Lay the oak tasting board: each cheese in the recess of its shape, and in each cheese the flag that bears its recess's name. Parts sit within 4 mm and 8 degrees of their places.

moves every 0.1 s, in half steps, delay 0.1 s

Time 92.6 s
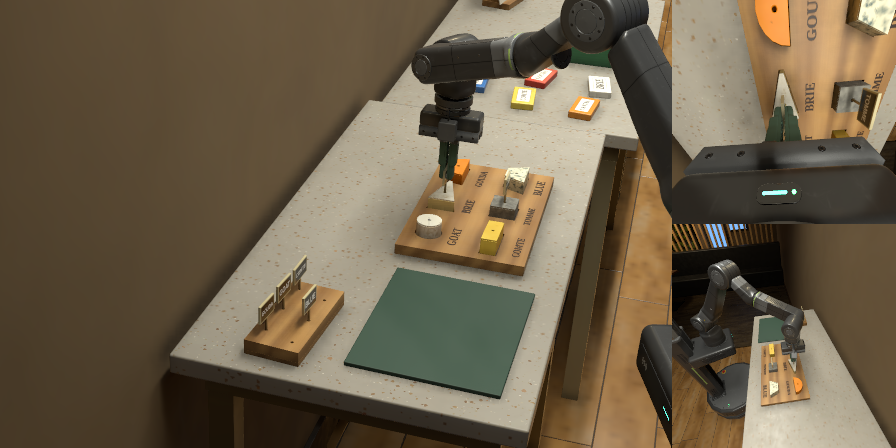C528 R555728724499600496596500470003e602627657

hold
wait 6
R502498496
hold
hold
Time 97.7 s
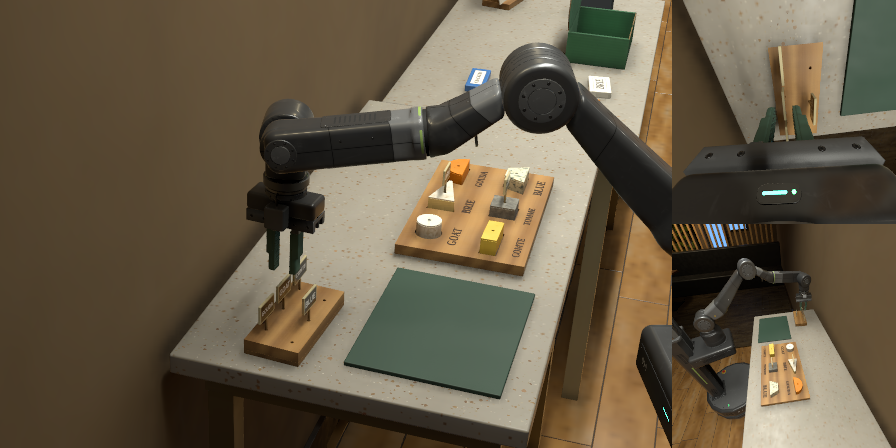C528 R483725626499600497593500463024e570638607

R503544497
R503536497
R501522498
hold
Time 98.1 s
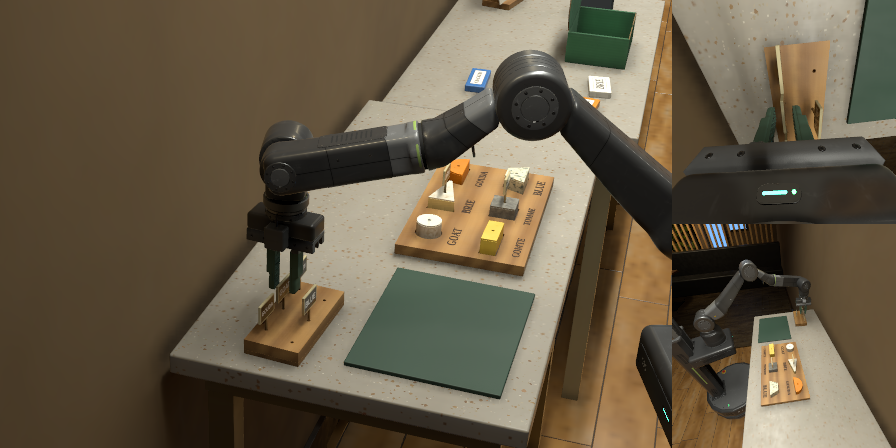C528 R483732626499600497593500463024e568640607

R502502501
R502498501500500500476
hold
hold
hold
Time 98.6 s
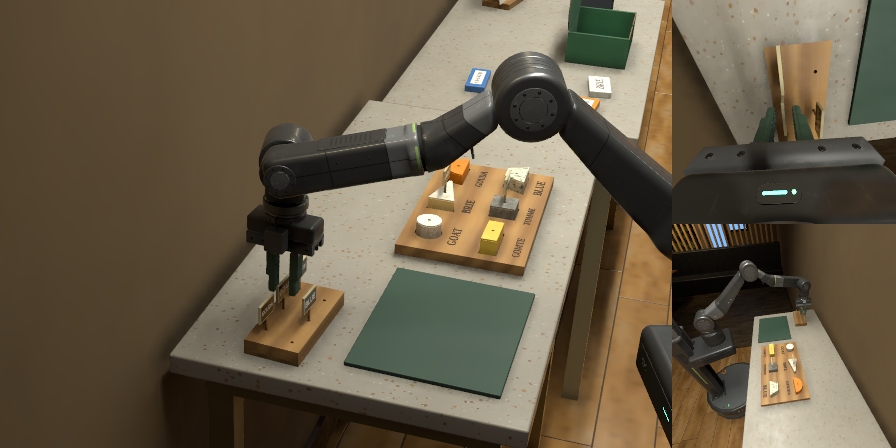C528 R483733626499600497593500464011e568640607

hold
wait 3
R503486499
R503470499
R503442499
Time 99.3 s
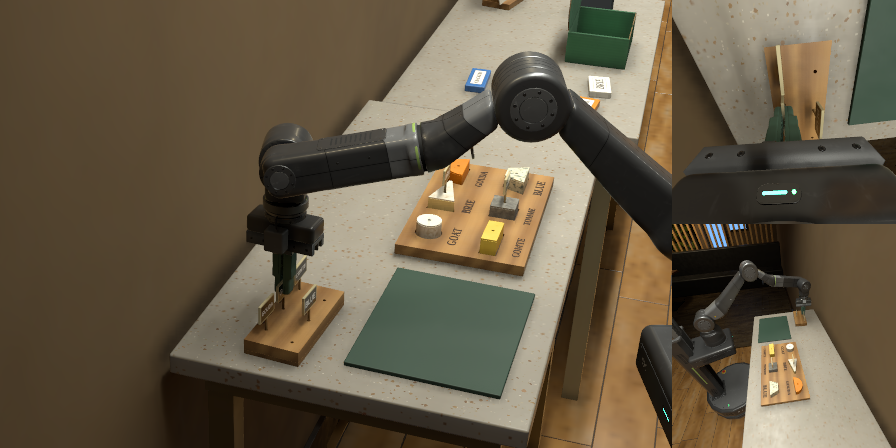C528 R483731626499600497593500463003e569639607

R506420502
R515406515
R530408532
R551428554498498499500
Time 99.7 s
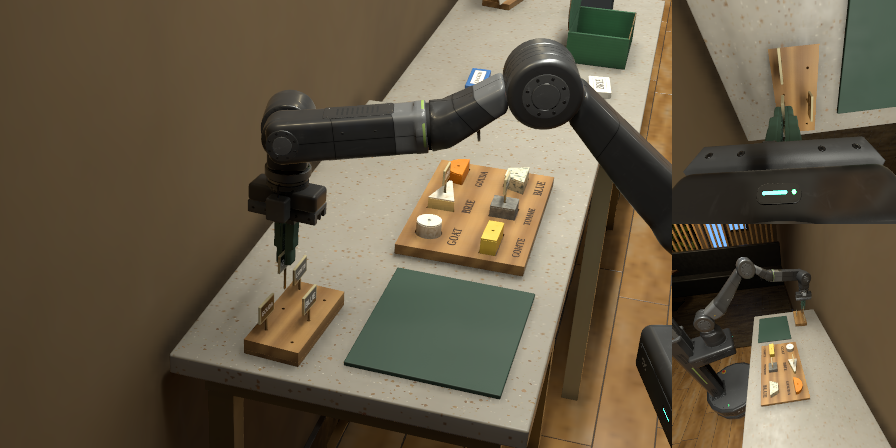C528 R485714628499600497593500464003e575632609

R568456570
R576480581500498500500
R578492581500496500500
R578498581
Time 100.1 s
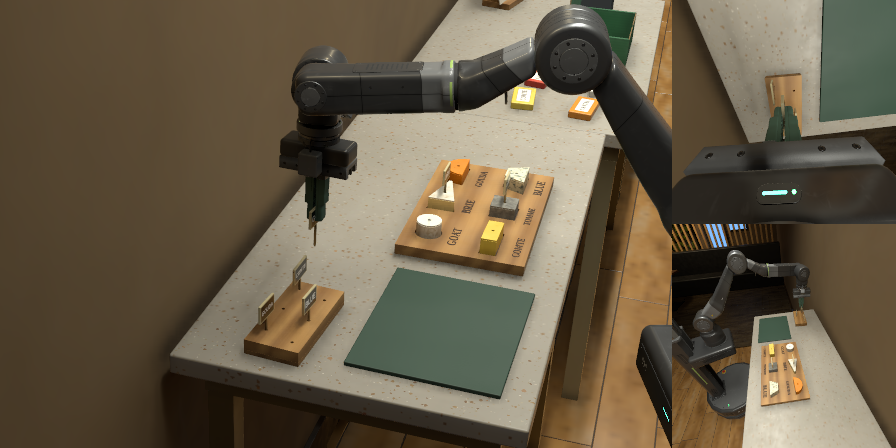C528 R499706643498600496594500465003e586622616

R578498583500498500500
R578498583502498501500
R578498581502496501500
R578498581
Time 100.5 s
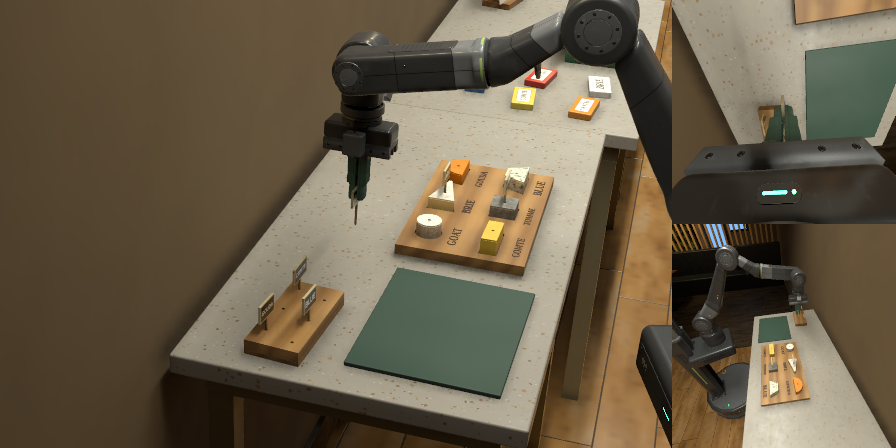C528 R516706661498600496594501467003e595616623

R578498581501498498500
R578498581501498498500
R576502581500496500500
R575514578
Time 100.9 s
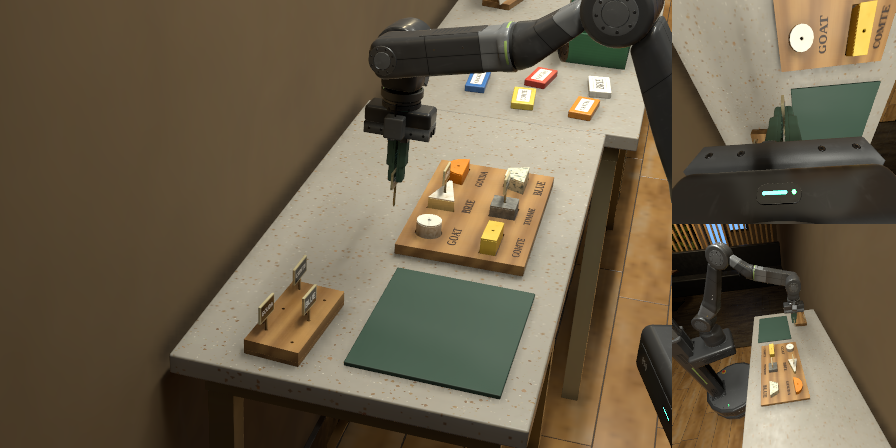C528 R532706679499600496595500469003e603613631

R569530573500498500500
R551548553
R532558531
R516548513
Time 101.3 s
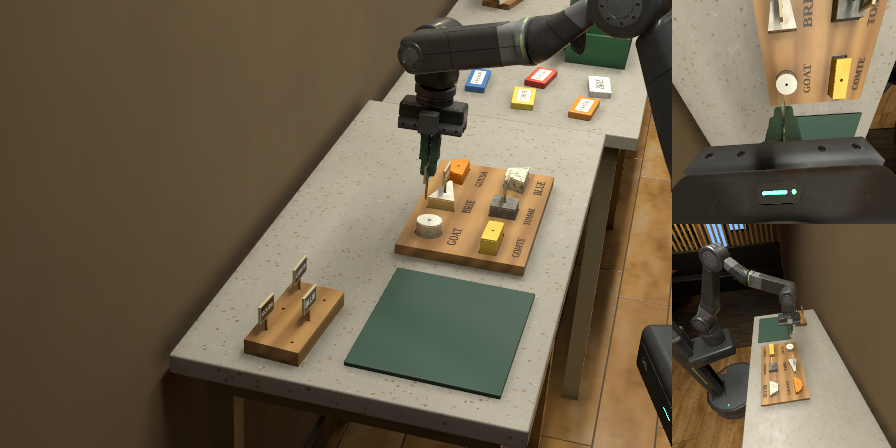C528 R545714693498600495596500471003e604614638

R506532502
R503514499
hold
hold
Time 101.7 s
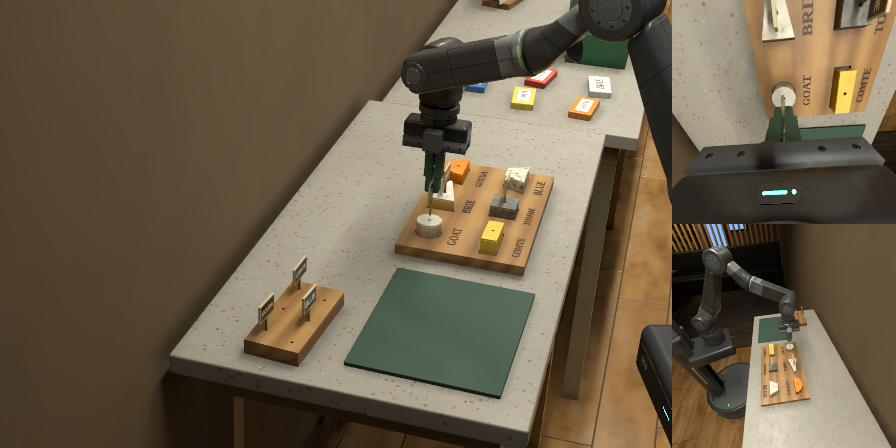C528 R546721694498600495596500471003e603616639

hold
R502498496
hold
R501502498
R501506498
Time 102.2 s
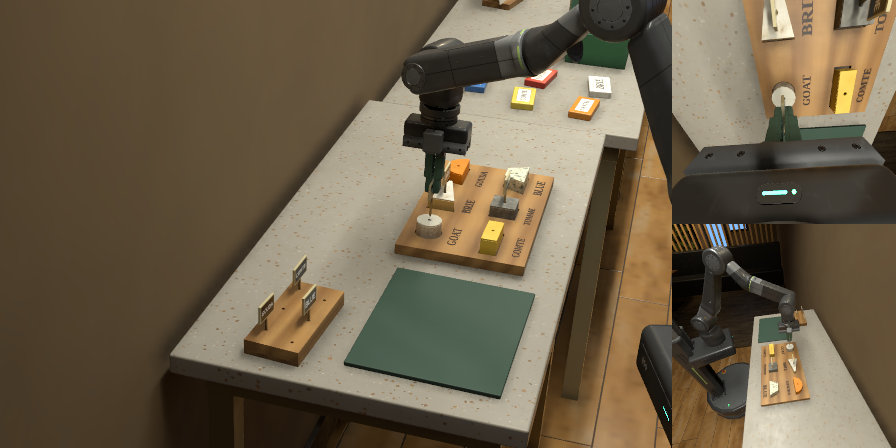C528 R546721694498600495596500470003e603616639

R501510498
R501510498
R503508499
R503508499
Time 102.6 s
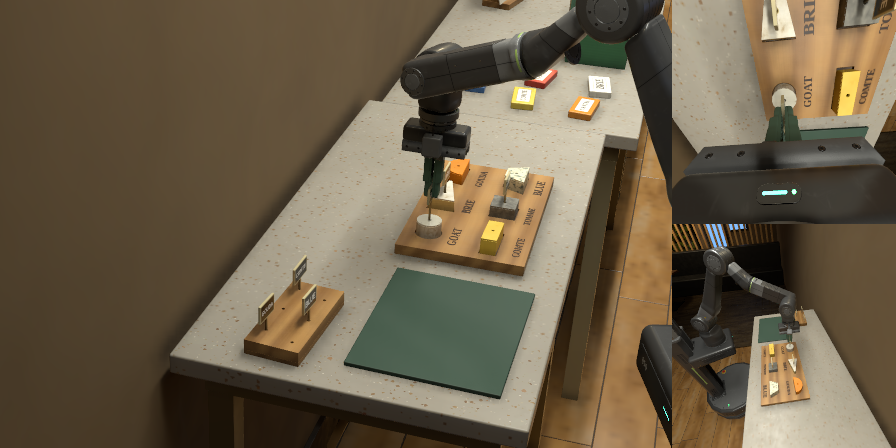C528 R545723694499600495596500470003e602616640

R503508499
R501508498
R501508498
R502508496
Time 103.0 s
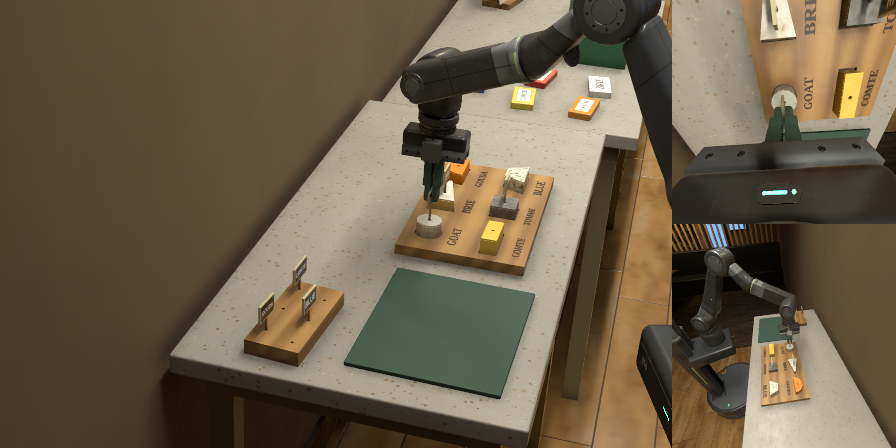C528 R545725694498600495596500470003e601617640

R503508497
R503506499
hold
R501500498
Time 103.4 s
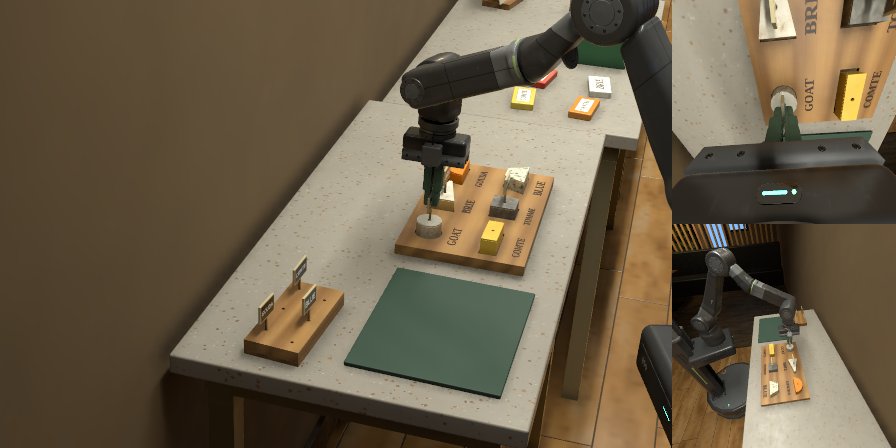C528 R546727694499600495596500470003e601618640

hold
hold
R501500498500500500521
hold
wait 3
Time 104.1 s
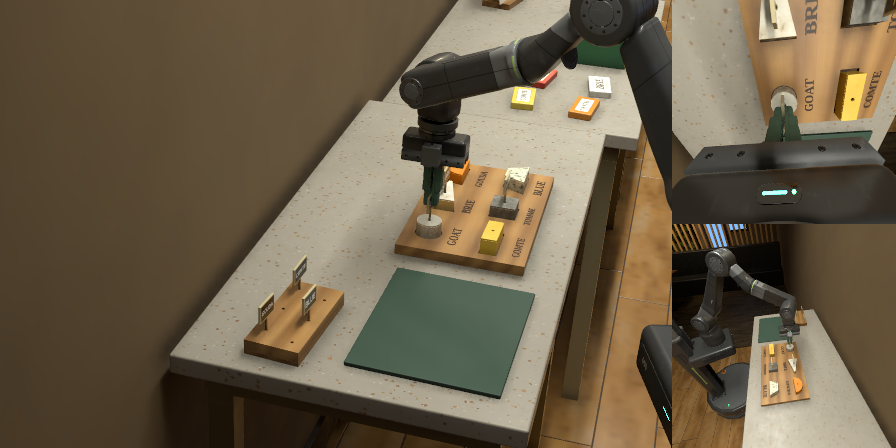C528 R545727694499600495596500470015e600618641

hold
hold
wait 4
R502498496
hold
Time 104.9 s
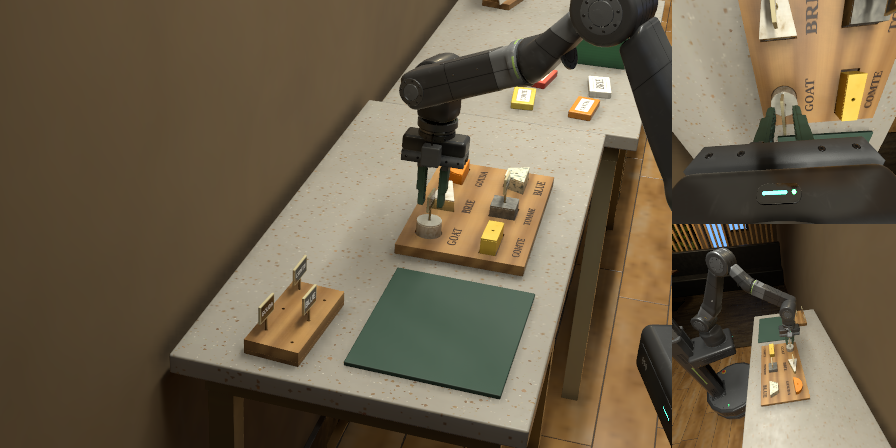C528 R545727694499600495596500470024e600618640

hold
R503498499
hold
R503490499
R502478496
R499458493
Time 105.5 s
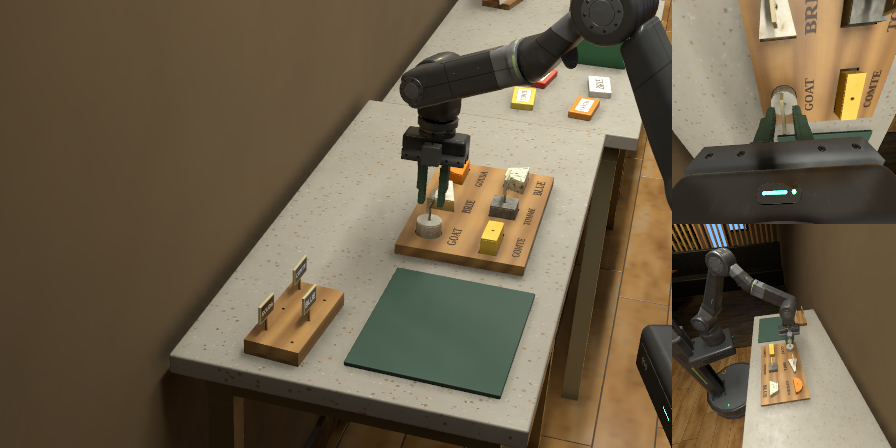C528 R545725693499600495596500470024e601617640

R491438485
R474438465
R451456436
R436478416500502500500
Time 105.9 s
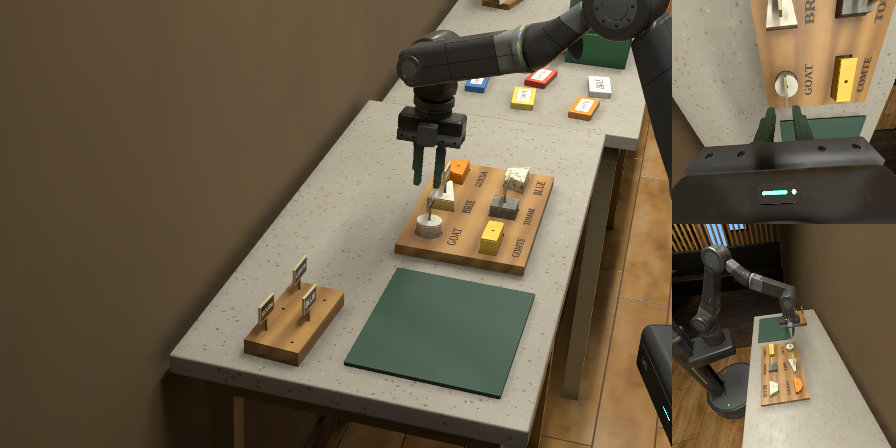C528 R539714686498600496596500470024e603614634

R430492409
R429496411500502500500
R429498411500502500500
R432498410500504500500
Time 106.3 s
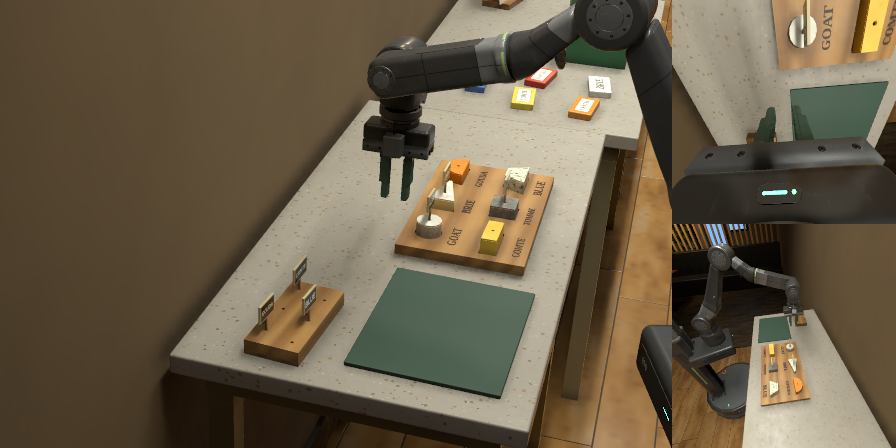C528 R524713667499600496595500469024e596616626

R432498410
R429500411499502502500
R429500411499502502500
R429498411
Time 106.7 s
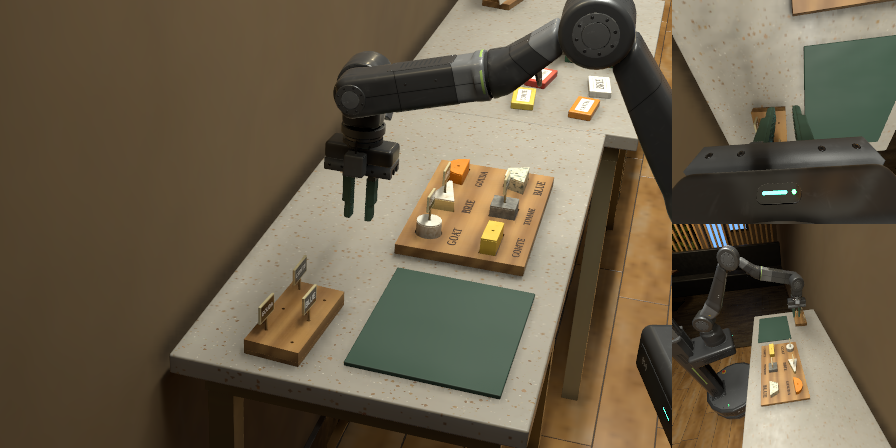C528 R508713649499600496594500467024e588620617

R431498412500504500500
R431500412
R431498412
R431500412499502502500
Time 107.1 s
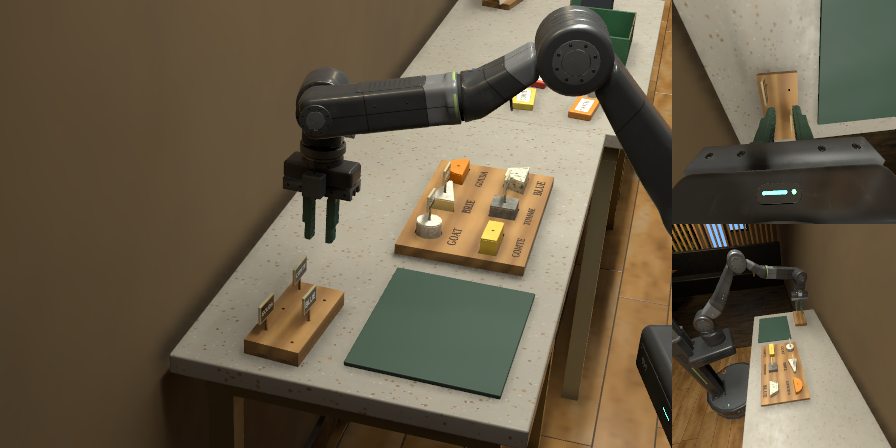C528 R493713630499600496594499465024e579627609

R431506412
R438518421
R451532438500502500500
R469536461
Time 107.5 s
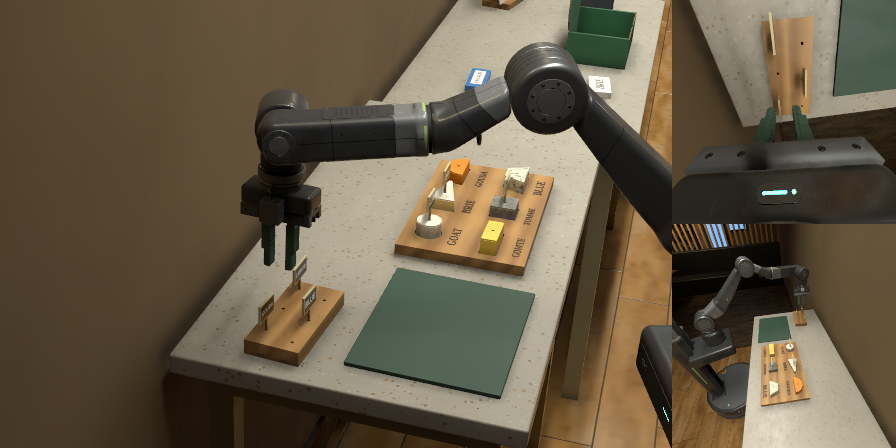C528 R480717613499600496593500464024e570638601

R486532481
R498520495
hold
hold
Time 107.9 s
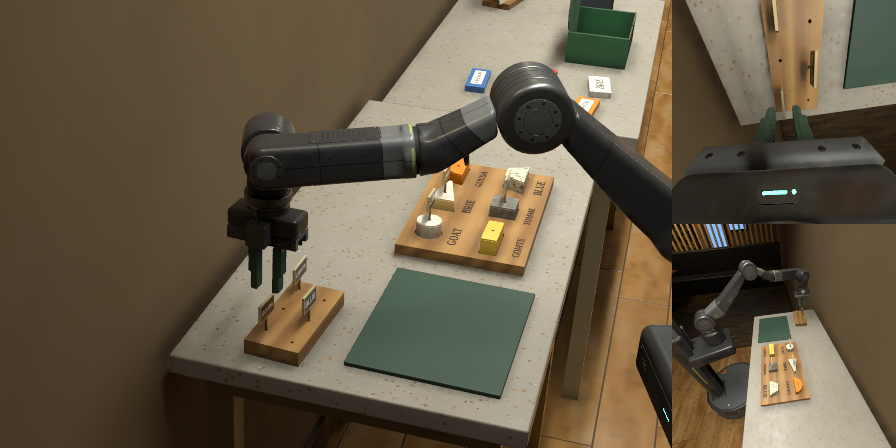C528 R478722611499600496593500464024e568641600

hold
hold
hold
R501500503
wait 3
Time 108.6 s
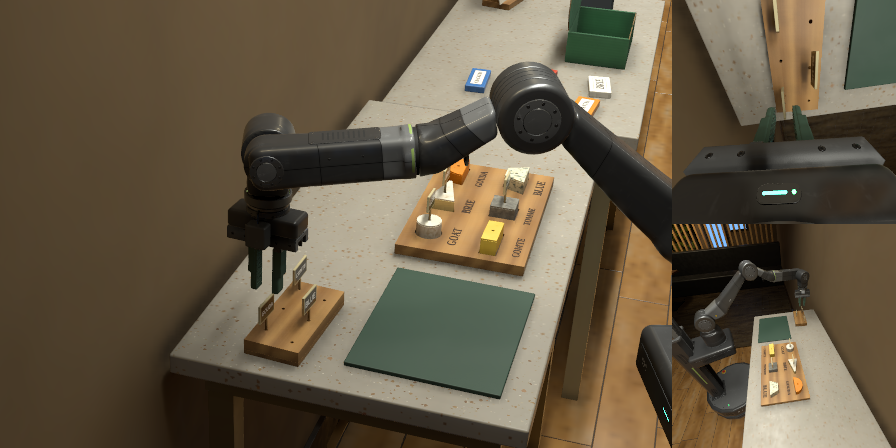C528 R478723611499600496593500464024e568641600

R503508499
R503522499502500501500
R503538499
R503542499
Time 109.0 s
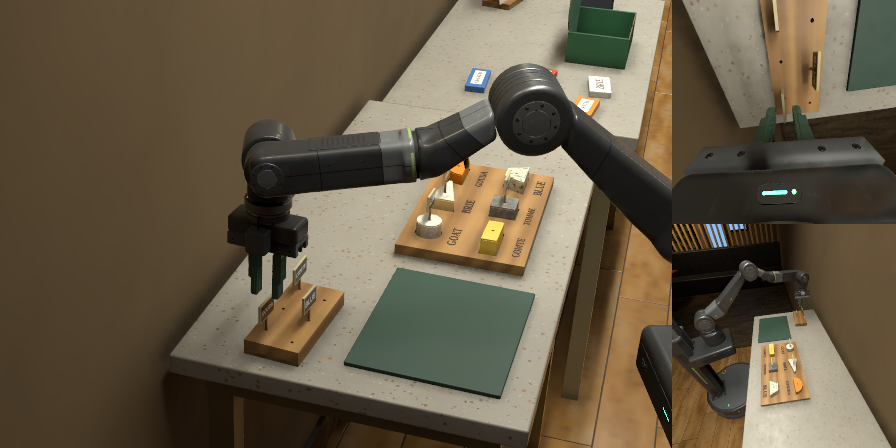C528 R478727611499600497593500464024e567642600

R503534499
R501522498
hold
R502502501
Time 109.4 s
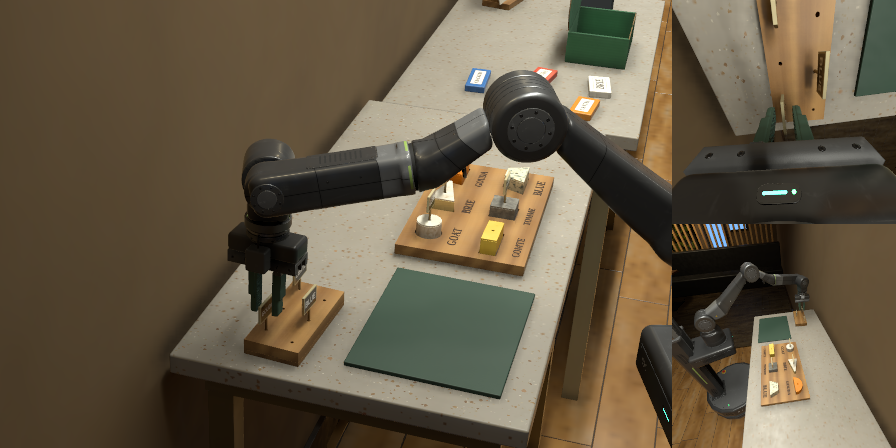C528 R477733611499600497593500464024e565644599

R502498501500500500476
hold
hold
hold
hold
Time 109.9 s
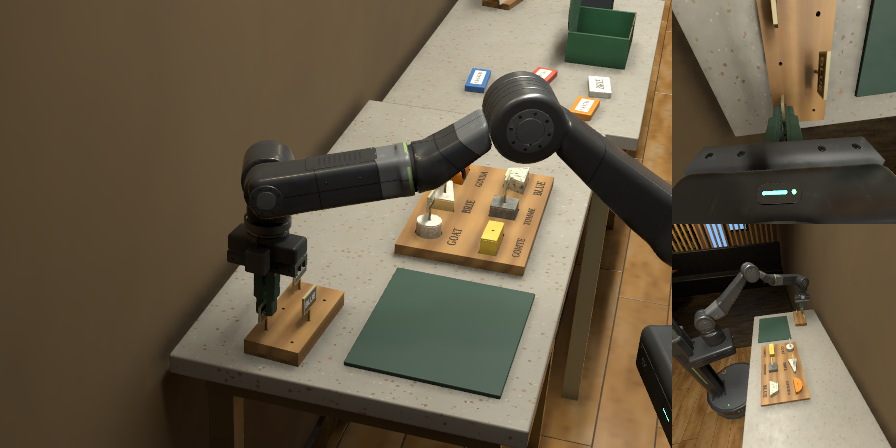C528 R477733611499600497593500464003e565644599

hold
R503486499
R503470499
R502446501
R503428503
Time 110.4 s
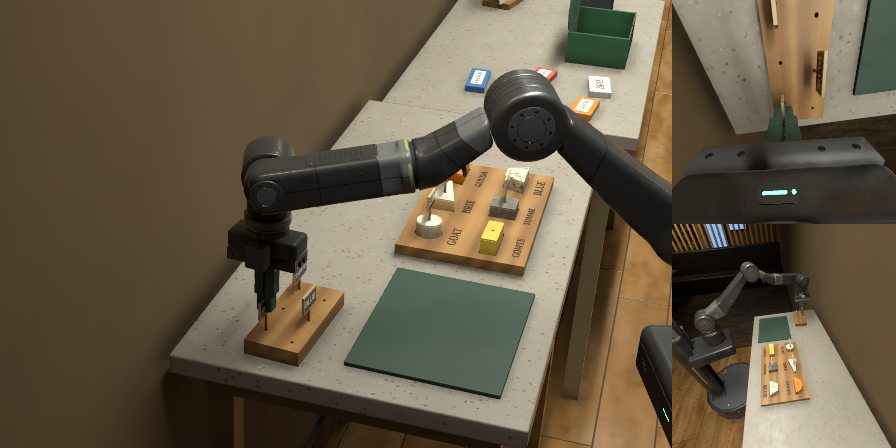C528 R478729611499600497593500464003e567642599

R511410515
R522406531
R535424554
R547450574500498500500
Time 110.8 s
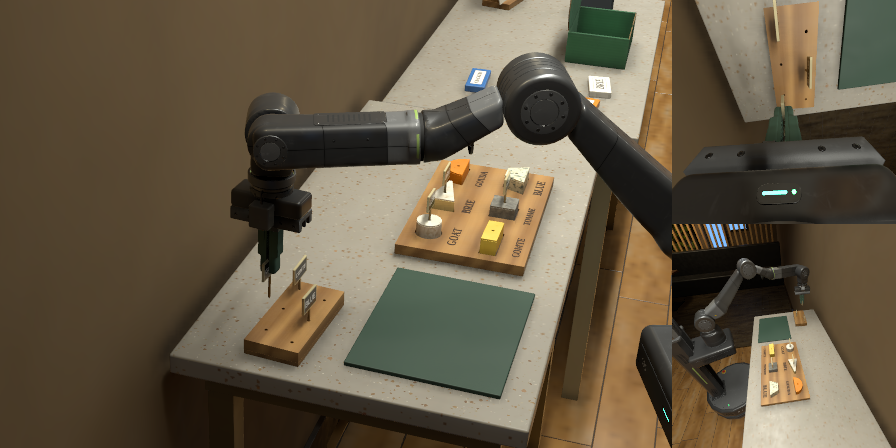C528 R480711615498600497593500464003e573634603

R554474586
R556490592
R558498592501498498500
R556498592
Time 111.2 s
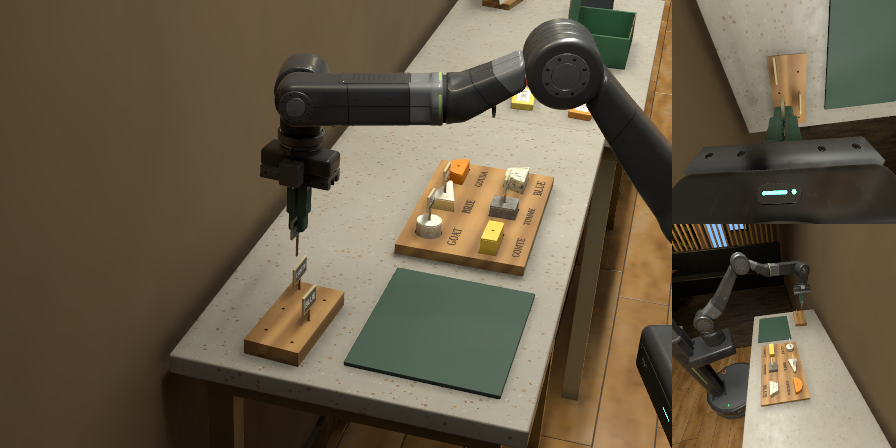C528 R491706634498600497593500464003e580626612

R558498592500498500500
R558498592
R558498592
R556498592500498500500
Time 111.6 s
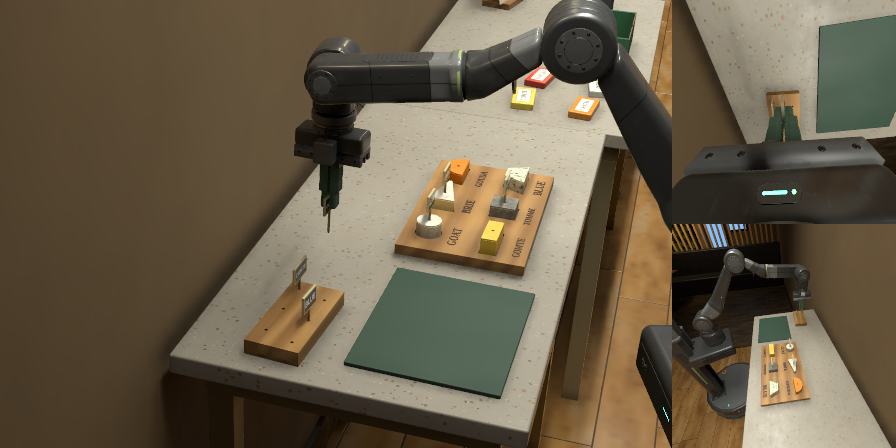C528 R504706654498600496594500466003e587622621

R556498592
R556498592
R559498591
R559498591500498500500
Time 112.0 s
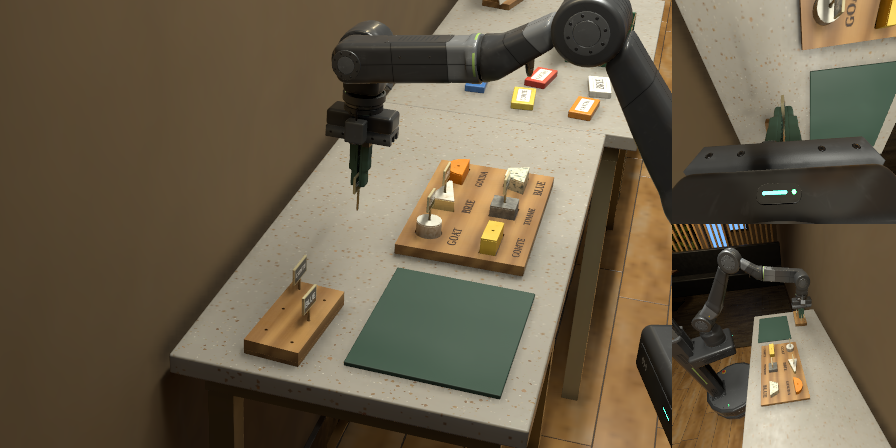C528 R515706674498600496594500467003e592620630

R557498590
R556498592500498500500
R556498592
R556498592
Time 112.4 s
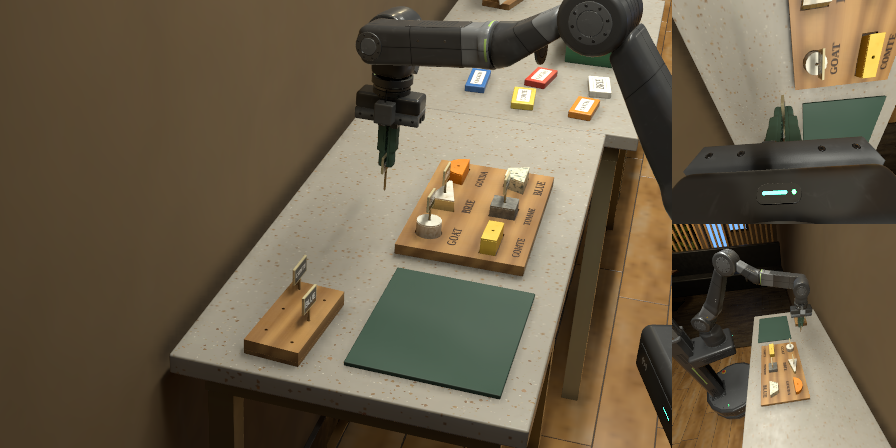C528 R527706694498600495595500468003e596620640

R557498590500498500500
R559498591
R559496591
R557498590502498501500
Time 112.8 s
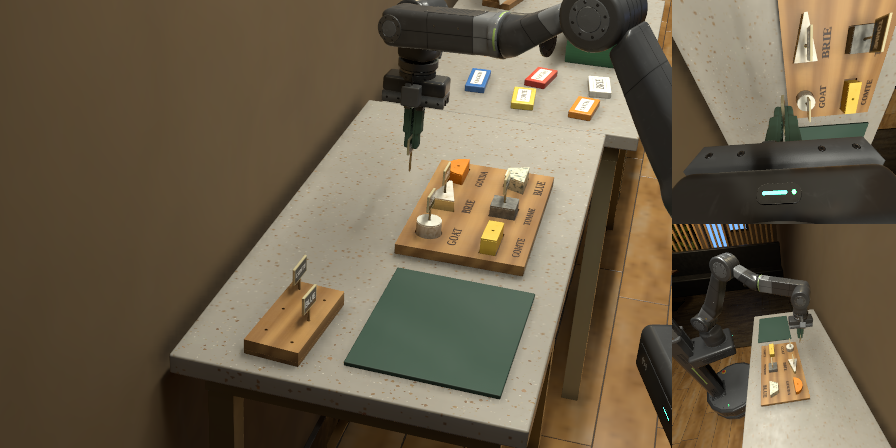C528 R540706714498600495595500469003e600623650

R557498590
R556498592500498500500
R556500592
R557504590
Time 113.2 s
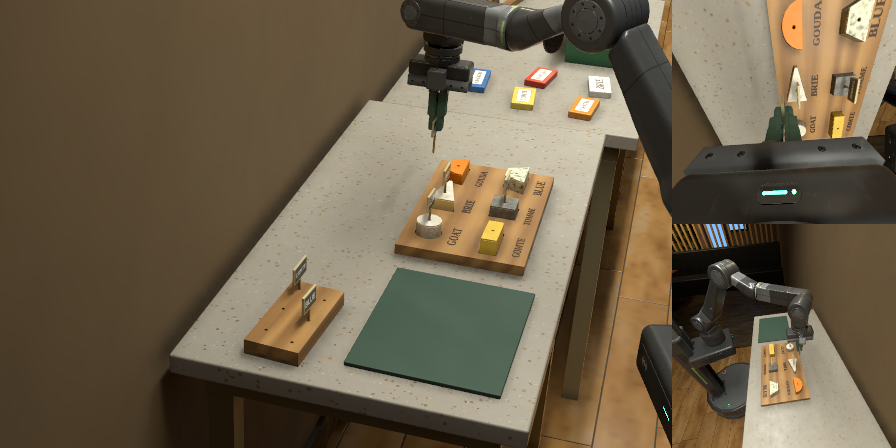C528 R551706734498600495595500470003e603630662

R555518585
R548538575
R534554552
R520558528
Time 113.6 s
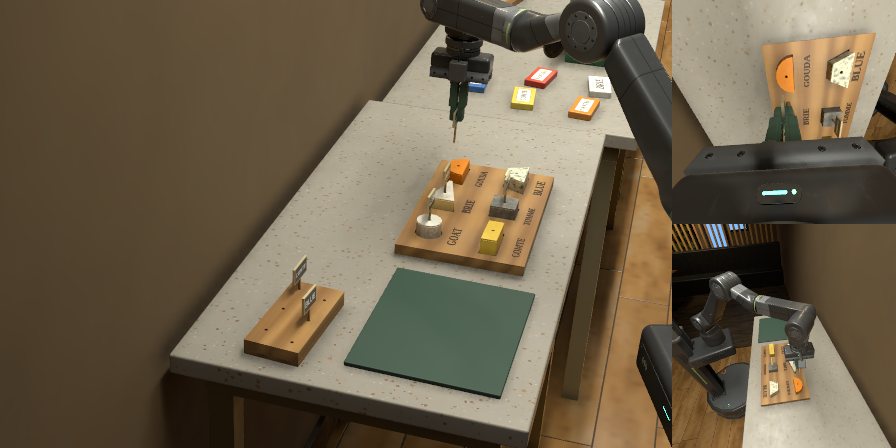C528 R562712751498600494595500470003e605639673

R509546510
R504530502
R503514499
hold
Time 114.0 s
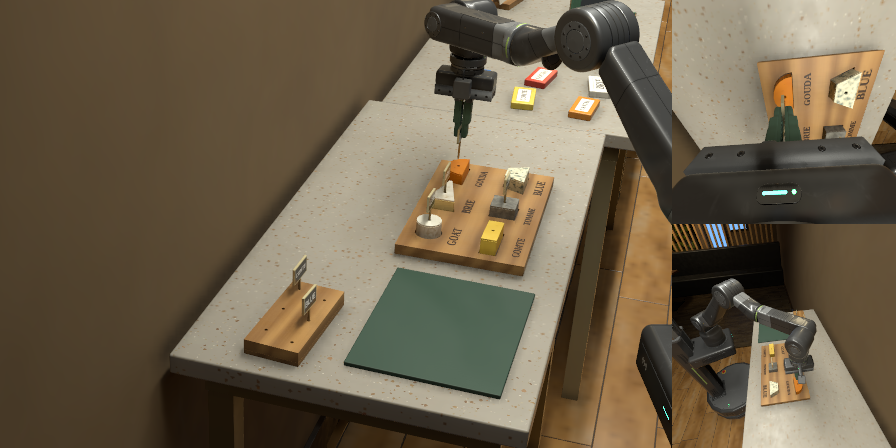C528 R564721753498600495595500470003e604641675

hold
R502498496
hold
R502502496
R503506497
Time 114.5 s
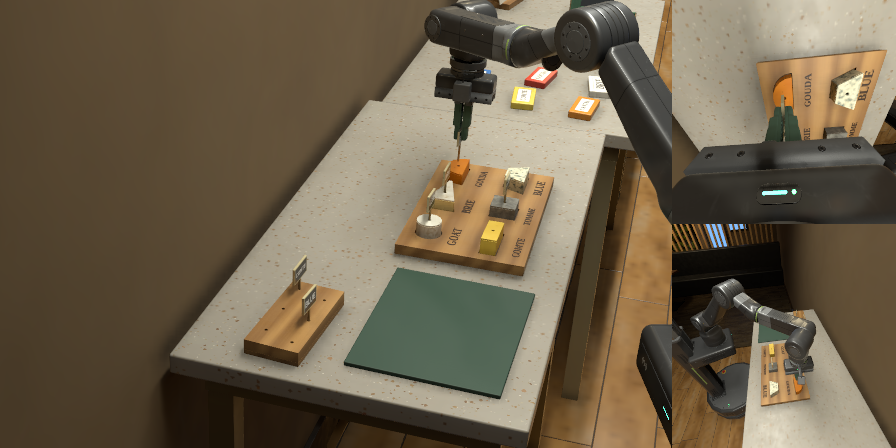C528 R564722753498600495595500470003e604641675

R503508499
R503508499
R501508498
R502508496
